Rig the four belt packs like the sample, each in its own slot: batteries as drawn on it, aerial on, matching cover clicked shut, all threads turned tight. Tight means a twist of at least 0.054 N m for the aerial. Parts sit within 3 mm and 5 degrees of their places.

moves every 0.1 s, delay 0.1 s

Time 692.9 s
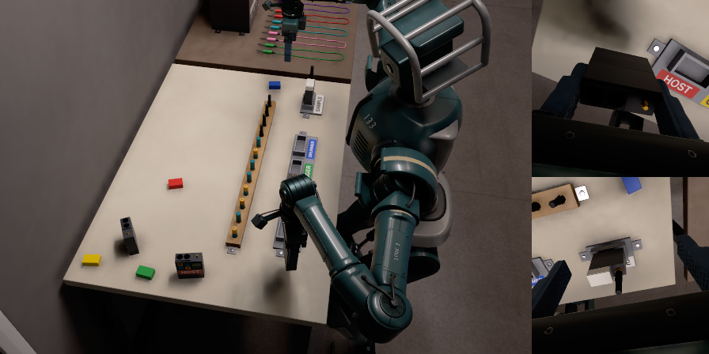C549 R524738601500600500518500598110e596700618 L520756421499600500492500600065e555711355

L507483561501504502500
L508489563501504502500
L507492563502504502500e450460555
L507494564502504501500e457463561
L508496564502504501500e463468565
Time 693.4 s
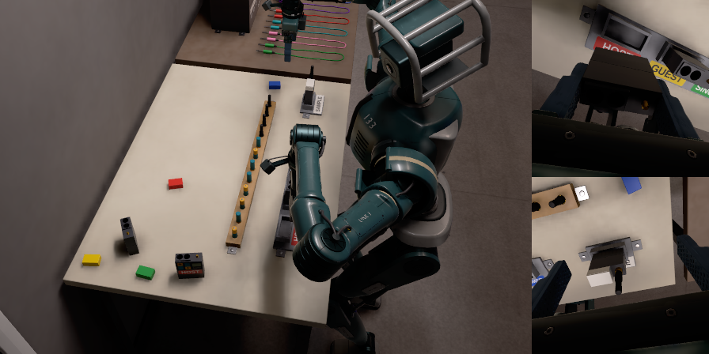C549 R524738601500600500518500598110e596700618 L525747455495600501500499600065e522685383

L508497565502504502500e469475568
L507498565502504502500e476480569
L507499564502504502500e482486569
L507500564502505502500e488490567
L507503564502505502500e493495566
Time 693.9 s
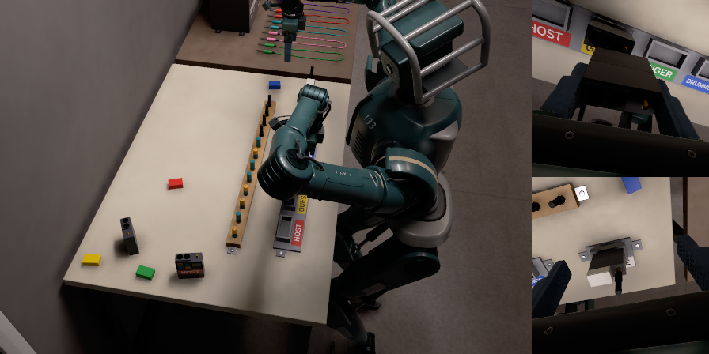C549 R524738601500600500518500598110e596700618 L529745487492600503507498600065e511675419

L507506565502504501500e498499565
L507509564502504501500e502503563
L506513562502504502500
L505521557503504502500
L504529550502503502500
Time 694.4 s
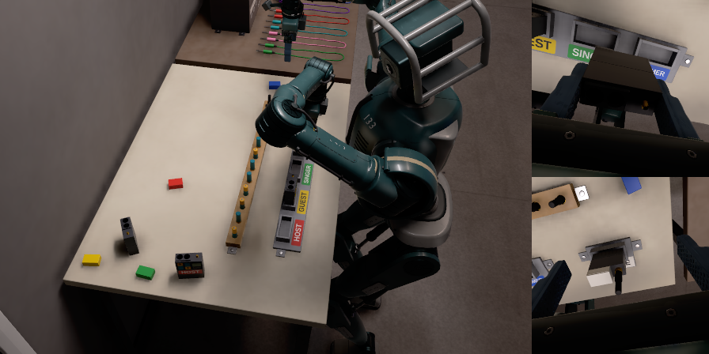C549 R524738601500600500518500598110e596700618 L533750519490599505515496599065e512677451

L502529533502502501500
L500524517
L498514505
hold
hold
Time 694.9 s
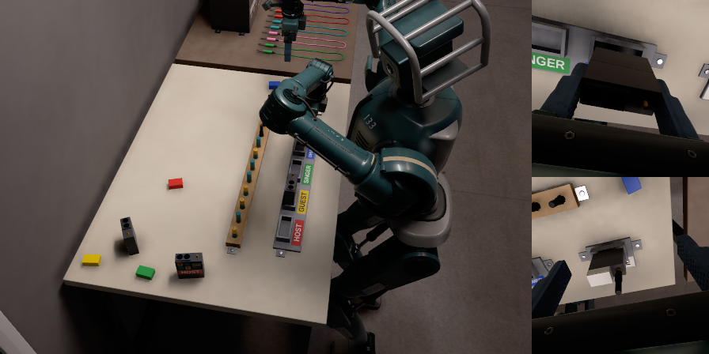C549 R524738601500600500518500598110e596700618 L534761531489599507517494598065e513683460

hold
hold
L499503500500500501500
L498506500500500502500
L499509500
L500509501
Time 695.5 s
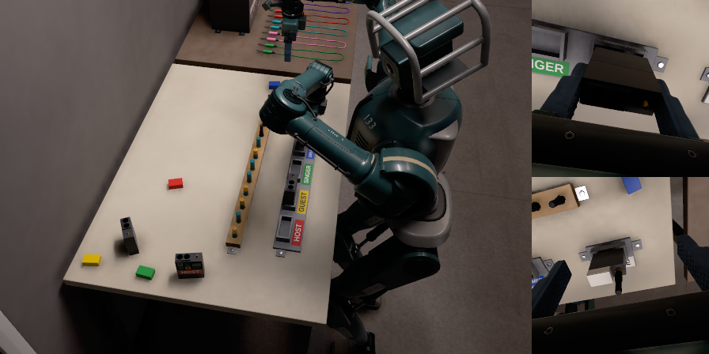C549 R524738601500600500518500598110e596700618 L534763531487599508517495598065e513684461

L500508500
L500505500
L501503497
L503501495
L502500496
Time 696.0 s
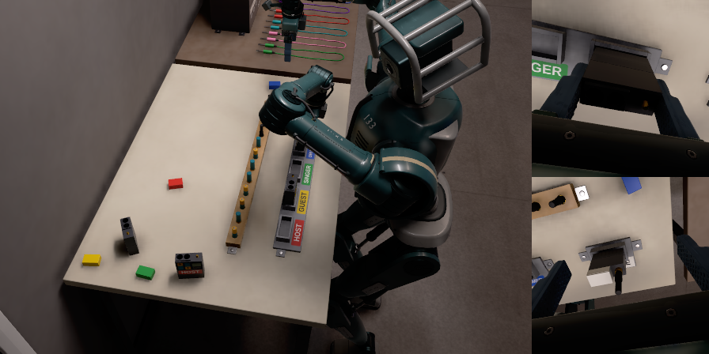C549 R524738601500600500518500598110e596700618 L534766530487599508517494598065e513684461

L502501498498500498500
L501503499496500495500
L499504500495500493500
L498506501495500492500
L497507502495500493500
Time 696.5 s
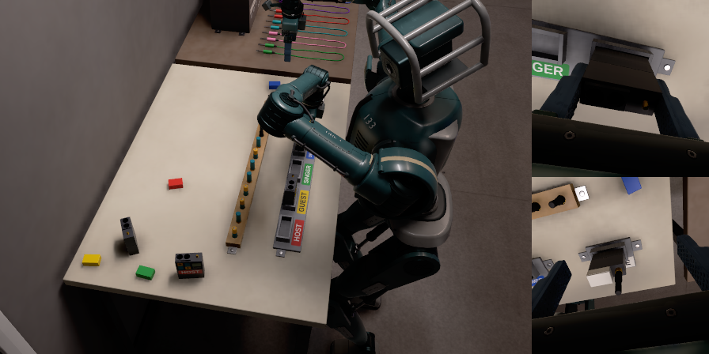C549 R524738601500600500518500598110e596700618 L533767530494600504518498598065e512688462

L498508502
L499509502498500498500
L500507501
L500505500500500500500
L500502500
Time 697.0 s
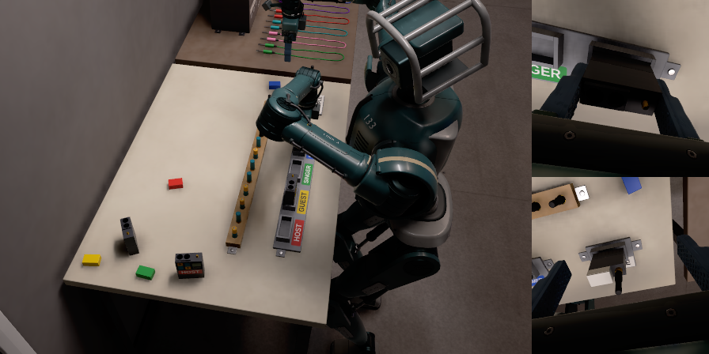C549 R524738601500600500518500598110e596700618 L533771531498600500518500598065e511692463

hold
hold
L500501500500500500510
hold
hold
hold
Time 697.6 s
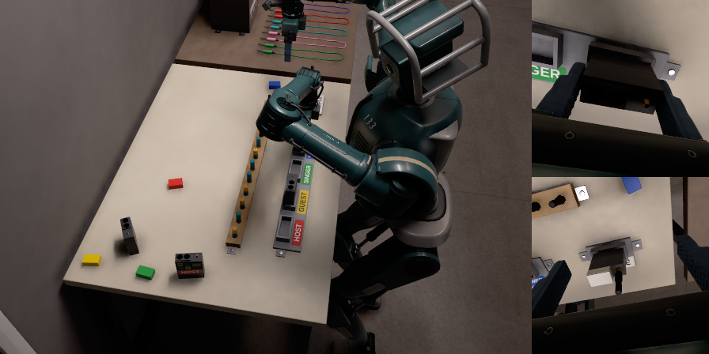C549 R524738601500600500518500598110e596700618 L533771531498600500518500598075e511692464

L500495500
L500485500e502490497
L496470497500496499509e502482490
L489456491500490499500
L478452482500479497500
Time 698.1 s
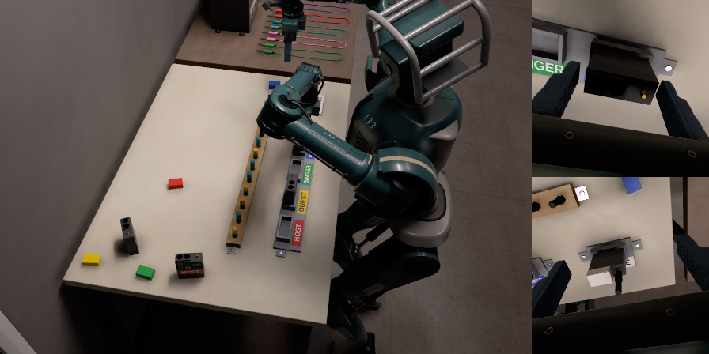C549 R524738601500600500518500598110e596700618 L532765531498600500516500599084e512688462

L467460472501468496500
L457472465501459495500
L453483461502455494500
L451491460503453494500e495495450
L450497460503452495500e498497452
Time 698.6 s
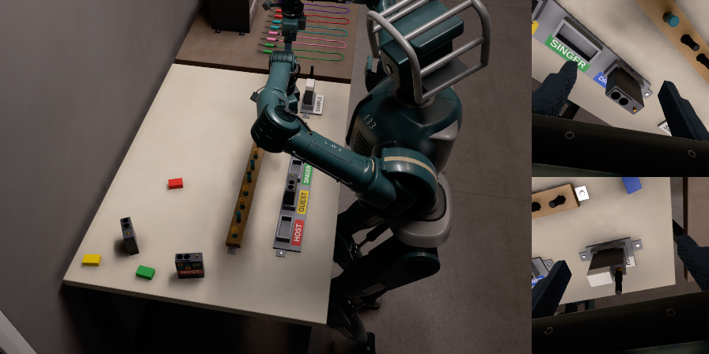C549 R524738601500600500518500598110e596700618 L512747514506600504451499587084e508680435

L449501461504452496500e500500454
L449504461505452497500e502502456
L448505461506453498500e504503459
L448507461506453498500e505504464
L447508461506453499500
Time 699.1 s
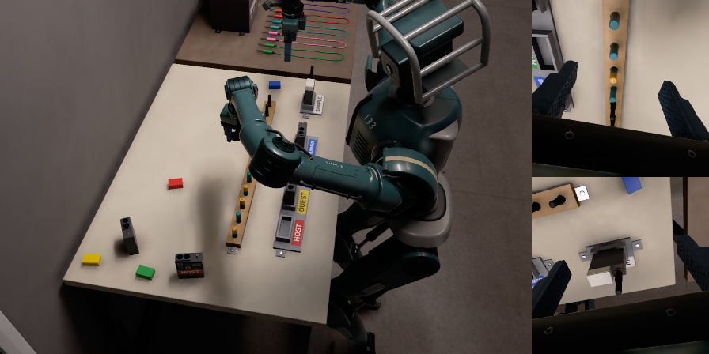C549 R524738601500600500518500598110e596700618 L485748494503598518402500519084e509681413

L447509461506453501500
L446509460505453502500
L446509459505452503500
L446508459505452504500
L447508458505453505500e500507492
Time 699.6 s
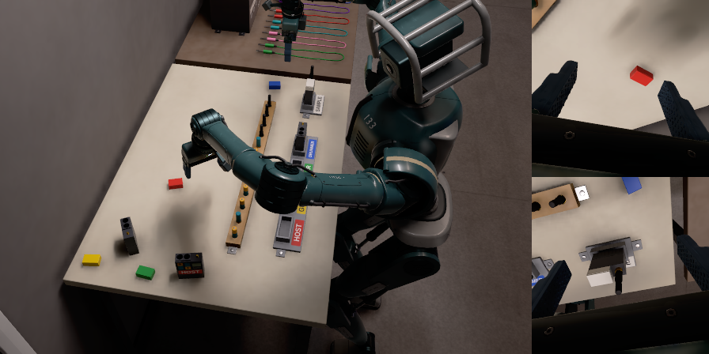C549 R524738601500600500518500598110e596700618 L460752475486596522417500445084e511683404

L446508457504453505500e495514496
L447510456503452505500e492515503
L448509456501453506500e490516509
L450509457500454506500e487518517
L457507463500460505500e487519520
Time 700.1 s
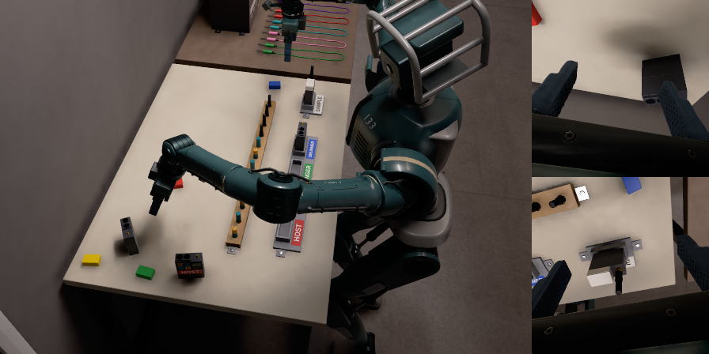C549 R524738601500600500518500598110e596700618 L430757450463593502495500400084e507691405

L469506473500470504500e489517518
L482503485499482503500
L493501494
hold
hold
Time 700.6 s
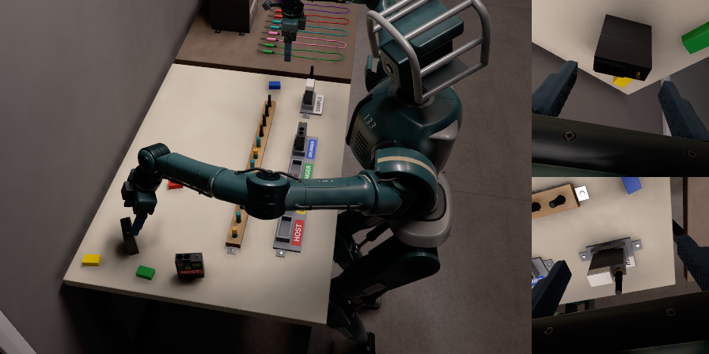C549 R524738601500600500518500598110e596700618 L418760440460591486532500405084e504696410

hold
L498507499500500500500
L496516498
L493526496
L489529496
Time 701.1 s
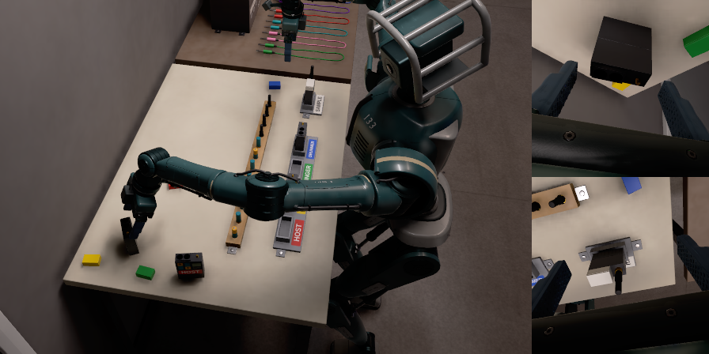C549 R524738601500600500518500598110e596700618 L417765439460591486532500405084e503699411

L489525497
L492517498500500500460
L496509499500500500460
L499504499500500500460
L500501499500500500460
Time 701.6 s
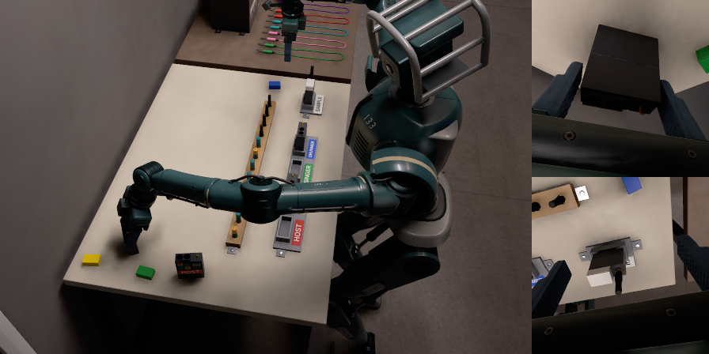C549 R524738601500600500518500598110e596700618 L413773438460591486532500405066e501705415

L500500499500500500460
L500500500500500500490
L500500500500500500490
L500500500500500500490
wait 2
L501491501500501500500
L505481503500505500500
L519472513500518500500
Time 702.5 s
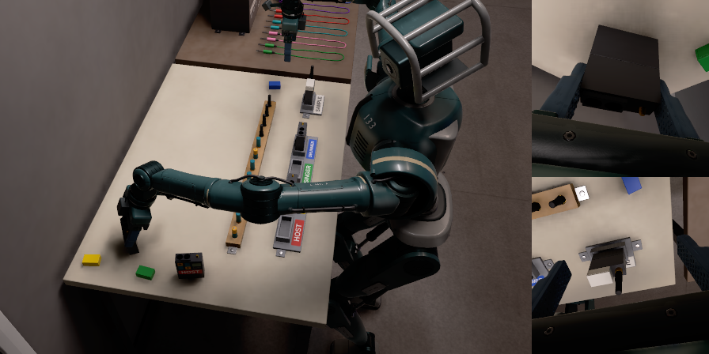C549 R524738601500600500518500598110e596700618 L414770439460591487529500404065e502703413

L534470523500532499500
L546475531499542498500
L552483535499548498500e519487463
L556490537499551498500e517493469
L558493536499552499500
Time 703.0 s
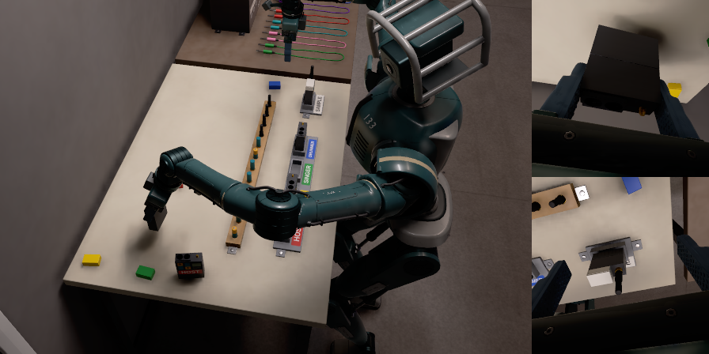C549 R524738601500600500518500598110e596700618 L437759454463592516458499409065e511694394

L559494536498552499500
L559494536498552499500
L559495536498552499500
L559495534498552500500e498502502
L560495533498552500500
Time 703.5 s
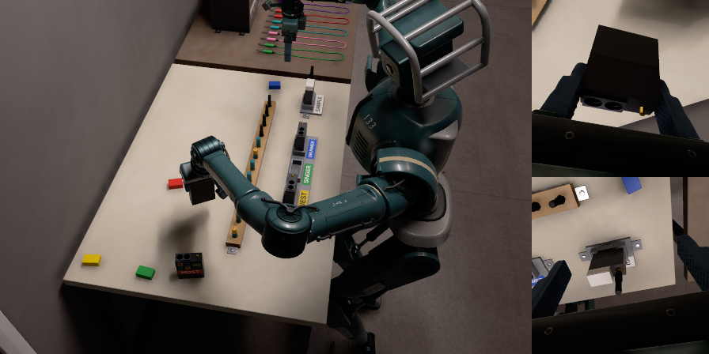C549 R524738601500600500518500598110e596700618 L467756471489593536402497478065e513696389

L560494532498552500500
L560495532498552500500
L560495531498552501500
L559496530498552501500e486497531
L558497529499552502500e486496537
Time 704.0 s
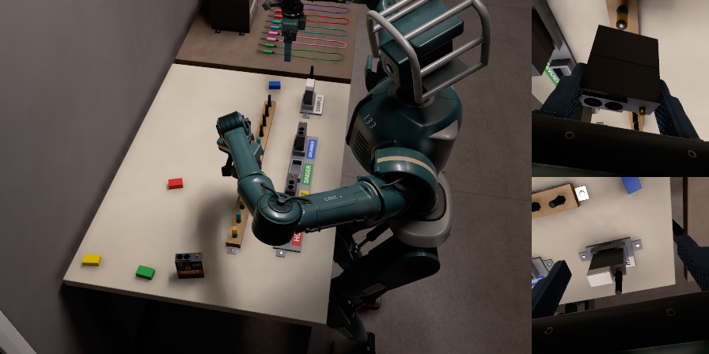C549 R524738601500600500518500598110e596700618 L498753487520594528425496566065e507696400

L557500529500551502500e486498542
L557504528500551501500
L554510526500549501500
L548516524500544502500
L532519517500530501500
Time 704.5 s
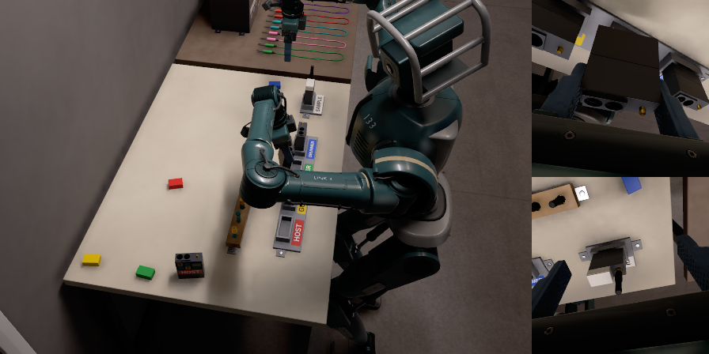C549 R524738601500600500518500598110e596700618 L526757501531595503503495600065e501698425

L516519509500516500500
L504512502
L501505500501501500500
hold
hold
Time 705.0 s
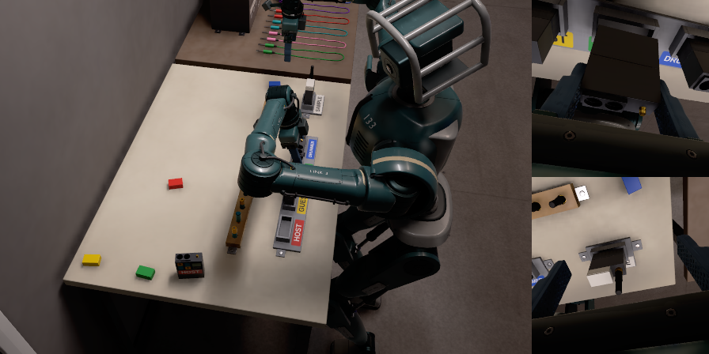C549 R524738601500600500518500598110e596700618 L531762503531595499518495598065e500701430

hold
L500500500
L501502501
L502506501
L501508500
L500508500
L500506500
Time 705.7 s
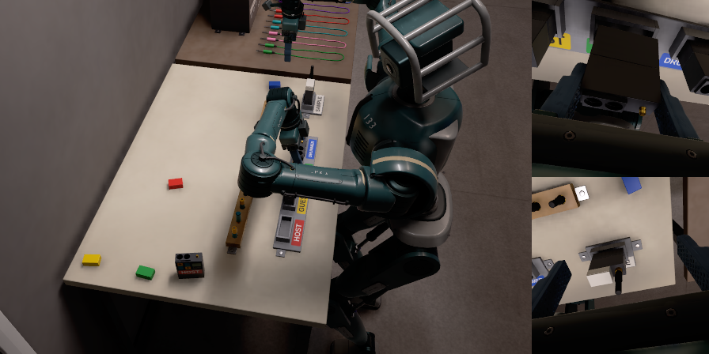C549 R524738601500600500518500598110e596700618 L531764503531595499518495598065e500703431

L502503498e500498498
L503501495e501496498
L502500495499501499500
L501501497498501498500
L501502500497500495500
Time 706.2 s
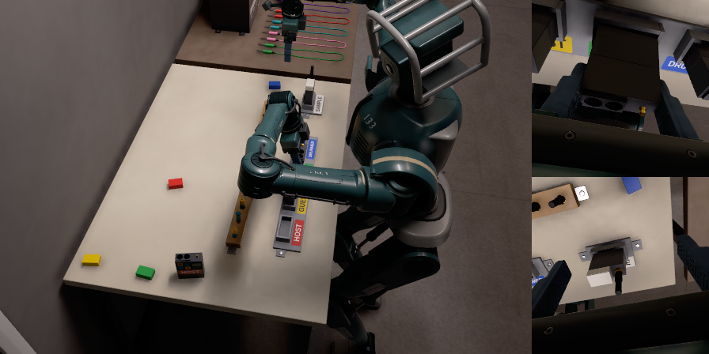C549 R524738601500600500518500598110e596700618 L531766502531595499518495598065e500702430

L499504501496500494500
L498505502495500492500
L498506503495500493500
L498508503497500495500
L499509502
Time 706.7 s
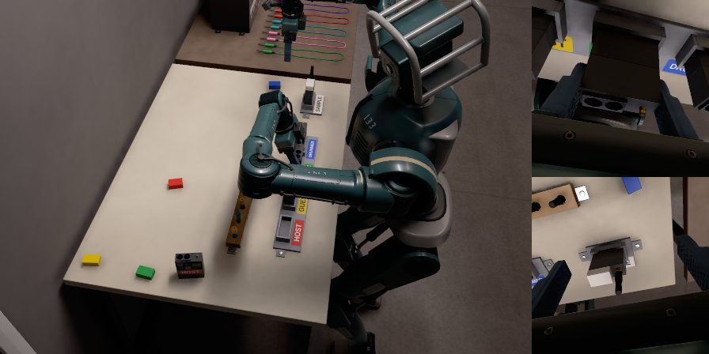C549 R524738601500600500518500598110e596700618 L530768503541591493518500598065e500707434

L499507501
L500504501
L500502501
hold
hold
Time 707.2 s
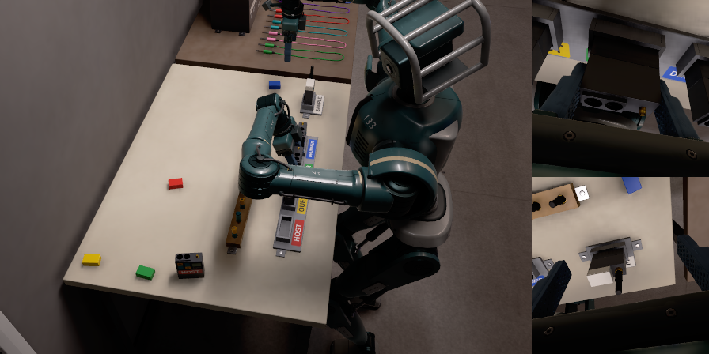C549 R524738601500600500518500598110e596700618 L530771504542591492518500598065e500708434

L500501501501500500510
hold
hold
hold
L500494500
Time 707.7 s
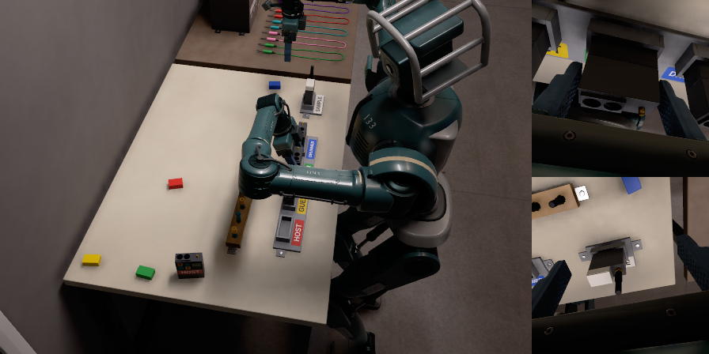C549 R524738601500600500518500598110e596700618 L530771504542591493518500598075e500708434

L500483500
L500467500
L500450499e504472499
L494445492500500501500
L484454480500499503500
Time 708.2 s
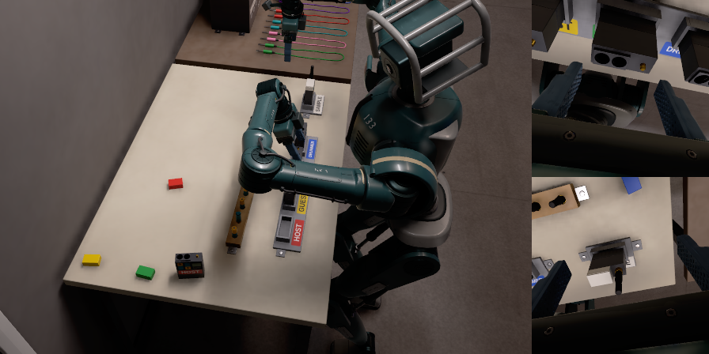C549 R524738601500600500518500598110e596700618 L529752503541591493518500598075e501698432

L472473466500497505469
L462492455501496506500
L457506449501496507500e508501447
L456510447500496507500
L457510448500496508500
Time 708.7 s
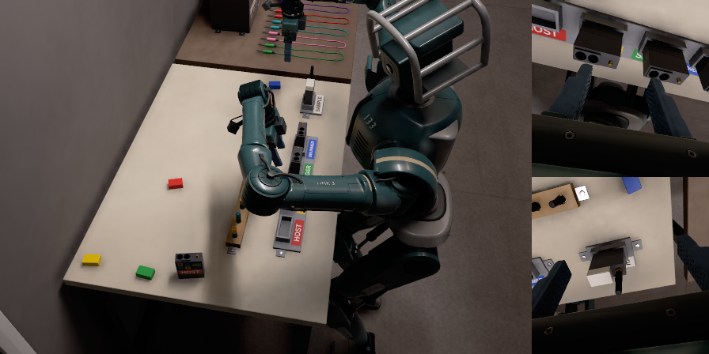C549 R524738601500600500518500598110e596700618 L510748481531595497511500599047e505696408

L456510448500496508500
L456510447500496508500
L456509447500496507500e518506463
L456509447500496507500
L456509448500496508500
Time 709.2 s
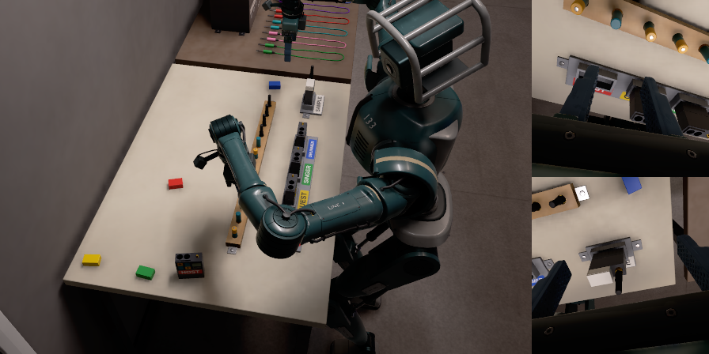C549 R524738601500600500518500598110e596700618 L487752453519598500504499600044e513700388

L456510448499496508500
L456509448499496508500
L456509448500496508500
L457509449500496508500e510504488
L463507456499496507500e506501493
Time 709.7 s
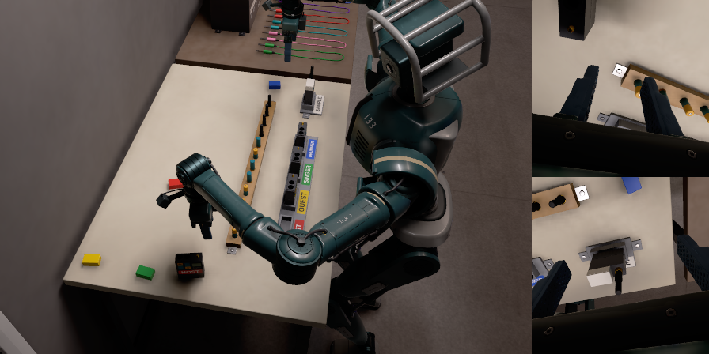C549 R524738601500600500518500598110e596700618 L465758426505600501497499600044e520704378

L472504468499497506500
L483503481
hold
L498500499
hold
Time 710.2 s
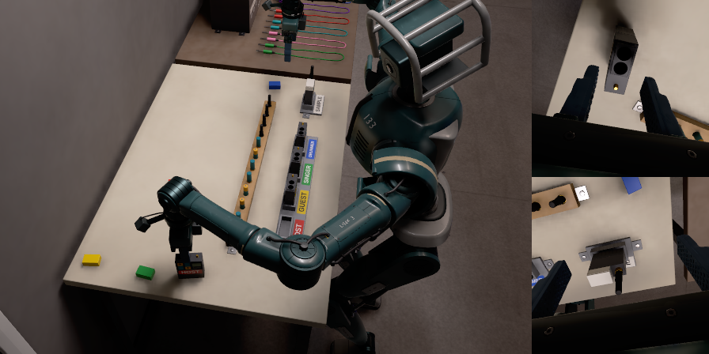C549 R524738601500600500518500598110e596700618 L457759417500600500494500600044e520705377

hold
hold
L500507500
L500515500
L501525500500499500500
L501529500
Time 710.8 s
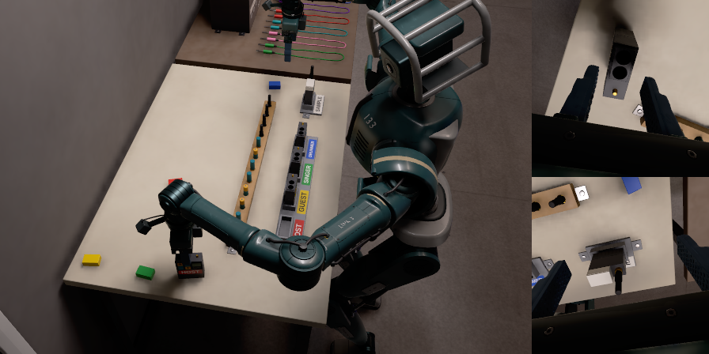C549 R524738601500600500518500598110e596700618 L457765417500600500494500600044e520707377

L501526499
L500518499500500500460
L500509500500500500460
L500503501500500500460
L500501501500500501467
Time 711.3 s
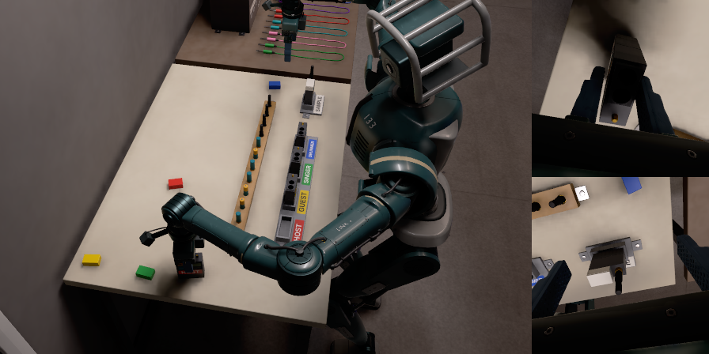C549 R524738601500600500518500598110e596700618 L457773417500600500493500600025e520710377

hold
hold
hold
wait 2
L501491500
L505482503500497500500
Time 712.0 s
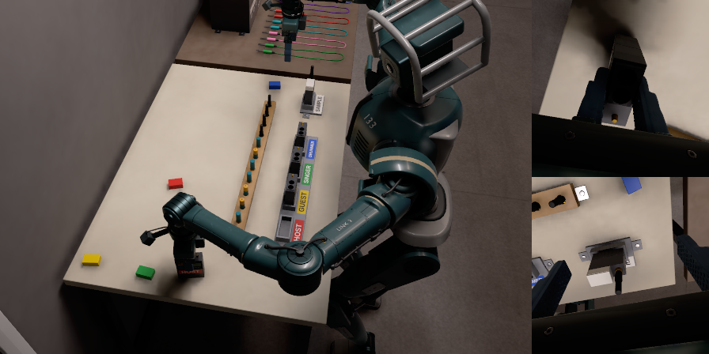C549 R524738601500600500518500598110e596700618 L457773417500600500494500600025e520710376

L520474511499487500500
L536474521498477500500
L548480527497469500500e511489491
L553490530497466499500e508490494
L556497531497464499500
